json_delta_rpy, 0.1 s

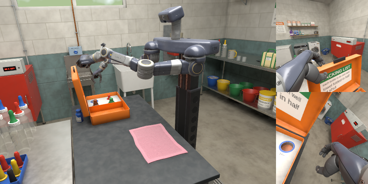R 354 -759 193, 0 0 -100, 89 -46 0, 38, tips 15 20 125, 24 73 125, 6 73 125, -10 41 66, -21 39 60. L 580 -346 462, 7 -70 -71, -88 30 -38, 27, tips 15 -26 124, 24 -68 125, 6 -68 125, -10 -40 66, -22 -39 60. Base. Camera 934 940 741, -49 -79 -36, -84 54 -4

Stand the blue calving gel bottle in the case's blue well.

{"right": {"position": {"x": 0.4, "y": -0.4, "z": -0.4}}, "left": {"position": {"x": 0.4, "y": -0.4, "z": -0.3}, "grip": 0.27}, "base": {"forward": -2.0, "left": -24.9, "turn_left": 0.7}}
